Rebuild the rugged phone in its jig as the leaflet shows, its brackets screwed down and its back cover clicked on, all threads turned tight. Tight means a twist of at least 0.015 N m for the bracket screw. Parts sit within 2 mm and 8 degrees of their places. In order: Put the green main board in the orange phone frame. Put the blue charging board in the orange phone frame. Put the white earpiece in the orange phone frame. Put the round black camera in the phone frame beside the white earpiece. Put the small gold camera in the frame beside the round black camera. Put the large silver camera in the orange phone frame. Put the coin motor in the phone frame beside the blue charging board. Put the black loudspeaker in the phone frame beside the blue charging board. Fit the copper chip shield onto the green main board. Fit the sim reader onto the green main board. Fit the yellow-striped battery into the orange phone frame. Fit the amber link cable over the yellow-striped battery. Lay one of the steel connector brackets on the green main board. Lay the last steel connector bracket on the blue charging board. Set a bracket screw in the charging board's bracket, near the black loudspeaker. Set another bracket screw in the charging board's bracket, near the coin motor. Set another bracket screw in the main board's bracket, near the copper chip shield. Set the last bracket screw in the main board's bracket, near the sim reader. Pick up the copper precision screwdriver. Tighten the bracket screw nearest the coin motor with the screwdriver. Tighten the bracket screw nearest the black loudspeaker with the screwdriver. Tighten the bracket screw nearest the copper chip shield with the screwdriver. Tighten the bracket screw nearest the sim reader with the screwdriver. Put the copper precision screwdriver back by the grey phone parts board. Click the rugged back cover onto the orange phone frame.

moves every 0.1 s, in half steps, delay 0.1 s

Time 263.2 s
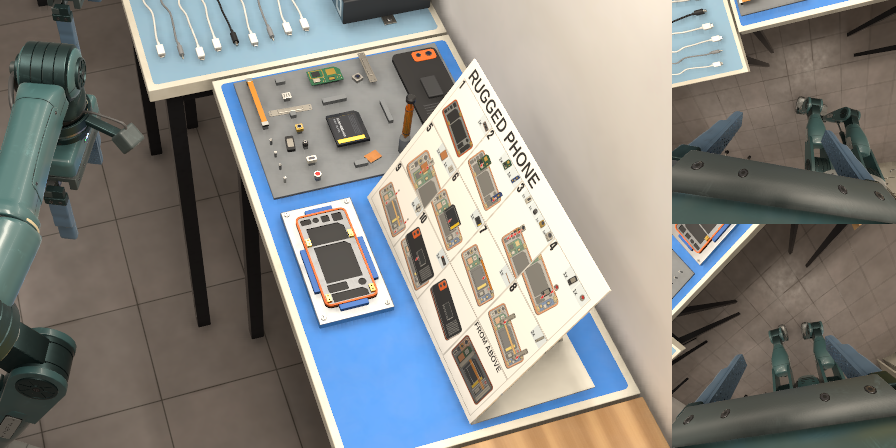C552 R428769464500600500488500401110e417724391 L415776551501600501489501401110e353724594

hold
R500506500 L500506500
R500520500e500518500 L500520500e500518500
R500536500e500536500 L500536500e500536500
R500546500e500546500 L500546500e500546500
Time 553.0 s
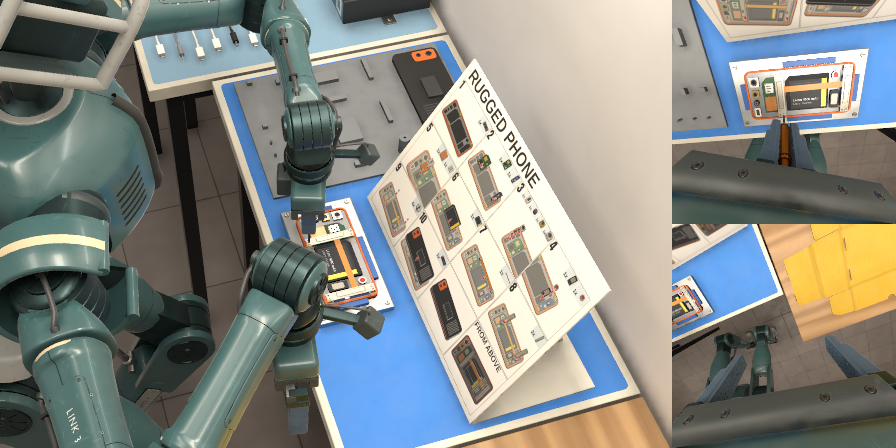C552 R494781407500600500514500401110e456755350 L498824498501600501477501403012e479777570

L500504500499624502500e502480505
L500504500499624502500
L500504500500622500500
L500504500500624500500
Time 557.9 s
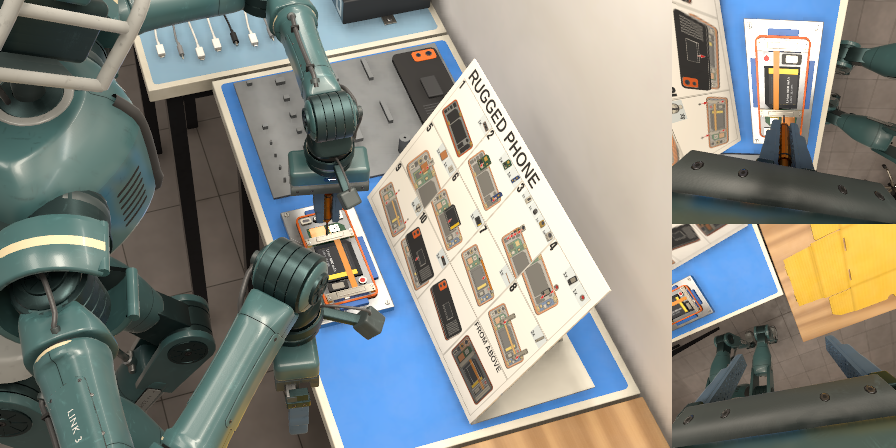C552 R494781407500600500514500401110e456756350 L505822501501600501402501478012e480771571

L511498505500382500500
L511500505500384500500
L511500505500384500500
L513500506500384500500e498506499
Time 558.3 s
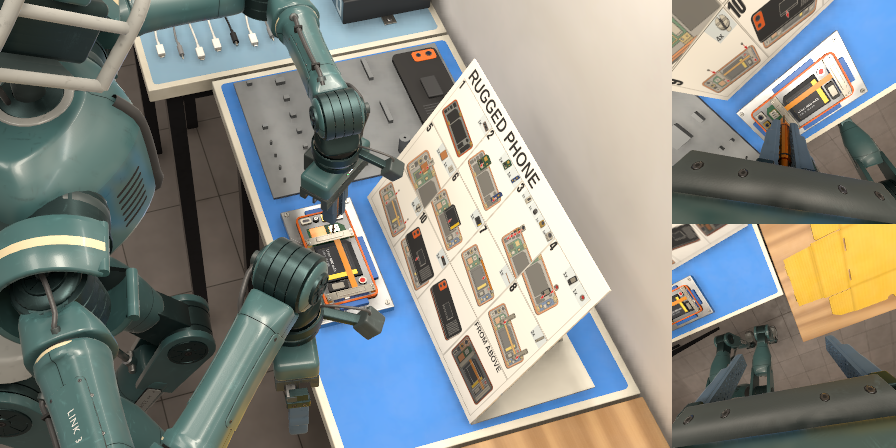C552 R494781407500600500514500401110e456756350 L508822502500600501464501407012e479774571

L511500505500384500500e498506499
L511498505500384500500e500504500
L511500505500384500500
L513498506500386500500
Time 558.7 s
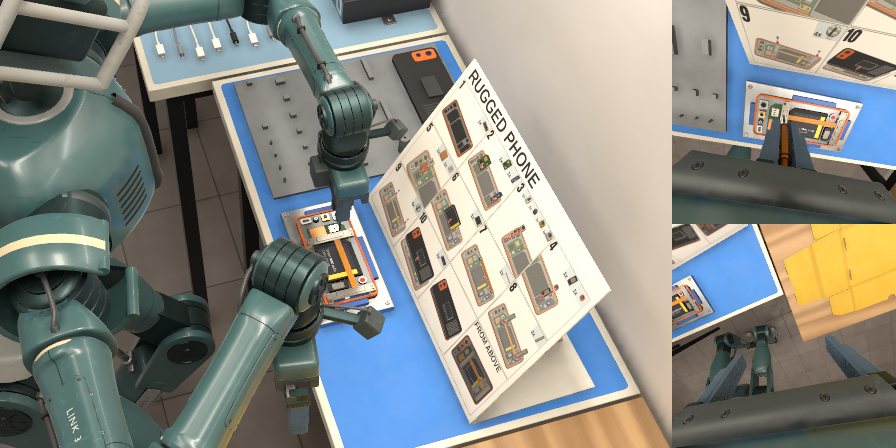C552 R494781407500600500514500401110e456756350 L511822503500600501547500412012e479775571

L511498505500394500500
L509500504501406498500
L507502503501418498500
L506500502500430500500
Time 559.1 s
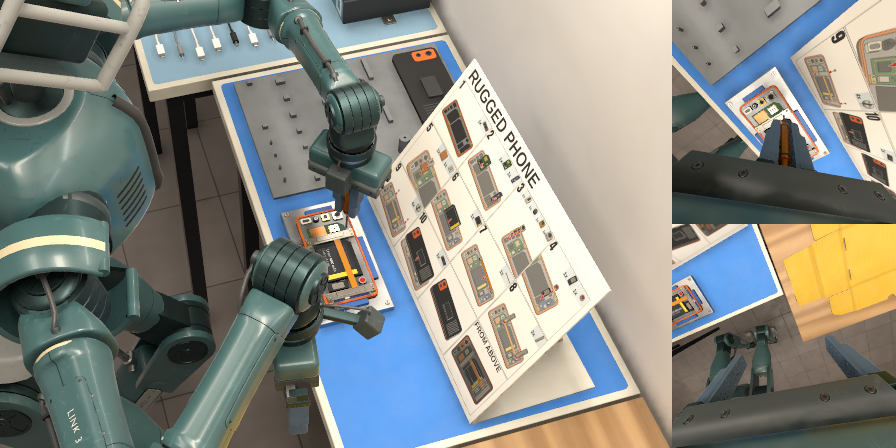C552 R494781407500600500514500401110e456756350 L513822504500600500591500460012e479777570

L506498502500446500500e500498500
L504500500500458500500
L504500502500472500500
L502500501500482500500
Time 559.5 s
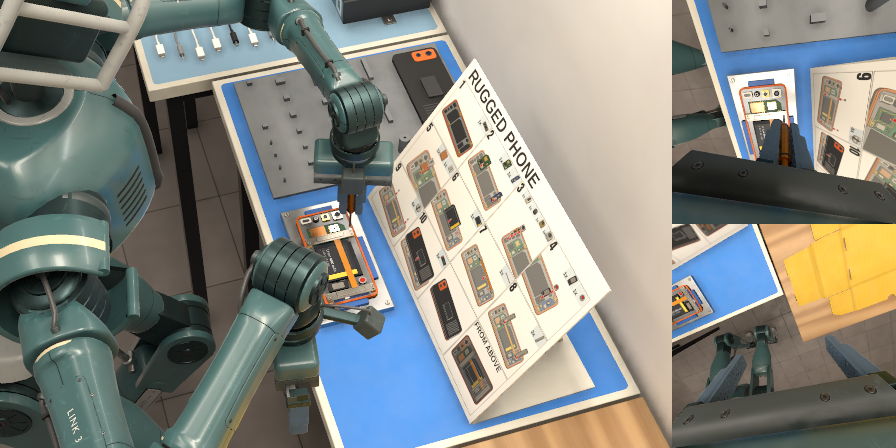C552 R494781407500600500514500401110e456755350 L514821505501600501600499501012e479777570

hold
hold
hold
hold
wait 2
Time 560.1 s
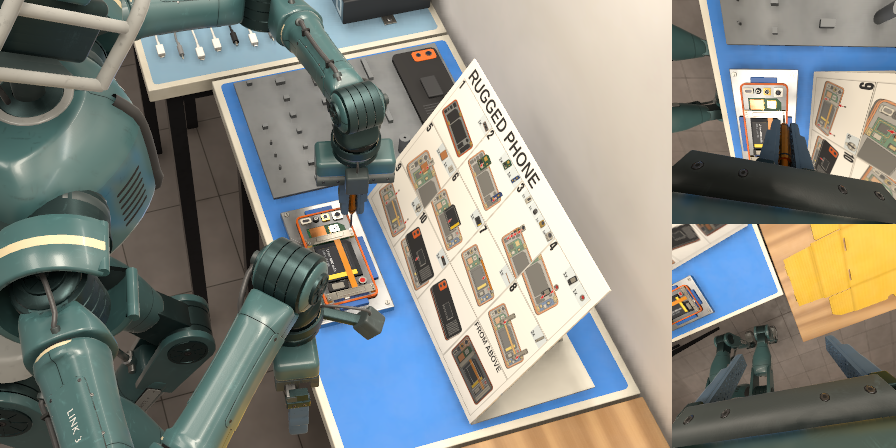C552 R494781407500600500514500401110e456755350 L514821505501600501600499509012e479778570

hold
L500506500
L500512500
L500512500
L500508500500506500500
L500506500500548500500
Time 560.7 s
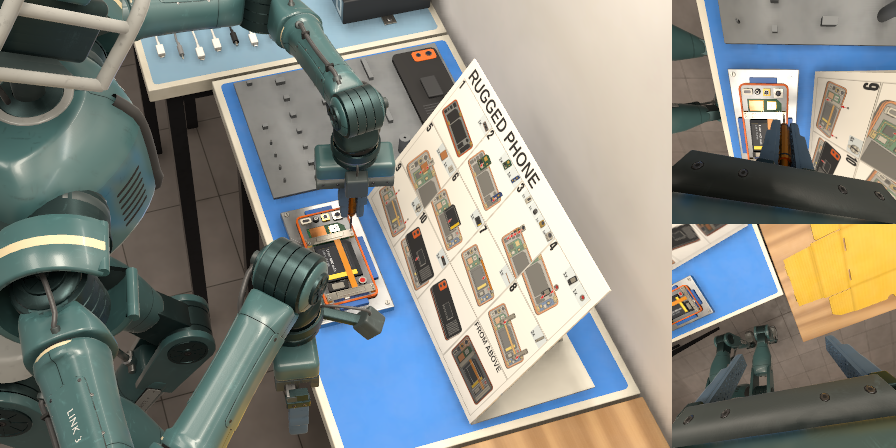C552 R494781407500600500514500401110e456755350 L514823505501600501600499509012e479778570

L500504500500594500500
L500504500500618500500
L500504500499622502500e503482503
L500504500499622502500
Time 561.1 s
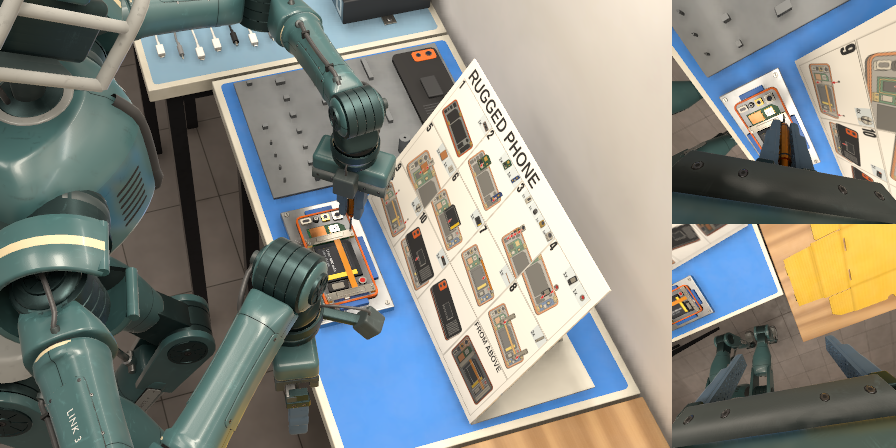C552 R494781407500600500514500401110e456756350 L514823505501600501583500445012e479776570

L500504500500620500500
L498504499500624500500
L500504500500624500500
L500504500499622502500e501486503
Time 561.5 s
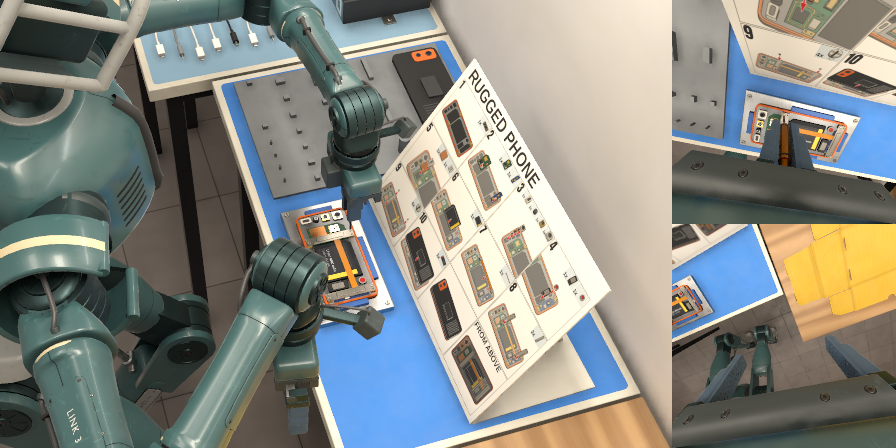C552 R494781407500600500514500401110e456756350 L514823505501600501510501400012e479774571

L499504502499622502500
L499504502500622500500
L499504502500622500500
L500504500500624500500e503486499
